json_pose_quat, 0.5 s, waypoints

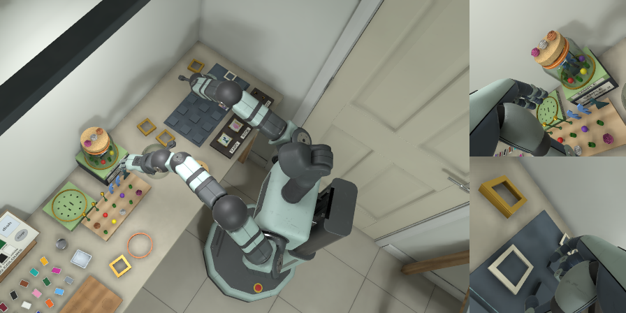R 472 -496 42, -1 0 -100, -31 -95 0, 35, tips 12 6 94, 12 72 95, 5 36 62, -8 34 55. L 561 37 267, 0 0 -100, -100 0 0, 81, tips 13 10 103, 18 -89 104, 3 -89 105, -11 -90 102. Base. Camera 278 449 1526, -1 -41 -91, -95 -28 14
{"right": {"position": [0.472, -0.496, 0.042], "rotation": [0.001, -0.988, 0.155, 0.007], "gripper": 0.035, "thumb": [0.012, 0.006, 0.094], "index": [0.012, 0.072, 0.095], "middle": [0.005, 0.036, 0.062], "ring": [-0.008, 0.034, 0.055]}, "left": {"position": [0.561, 0.037, 0.267], "rotation": [0.000, -0.707, 0.707, 0.001], "gripper": 0.081, "thumb": [0.013, 0.010, 0.103], "index": [0.018, -0.089, 0.104], "middle": [0.003, -0.089, 0.105], "ring": [-0.011, -0.090, 0.102]}, "base": [0.000, 0.000, 0.000]}

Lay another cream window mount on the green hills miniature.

{"right": {"position": [0.499, -0.502, 0.031], "rotation": [0.000, -0.988, 0.154, 0.004], "thumb": [0.012, 0.006, 0.095], "index": [0.012, 0.073, 0.095], "ring": [-0.008, 0.033, 0.055]}, "left": {"rotation": [0.000, -0.707, 0.707, 0.002]}}
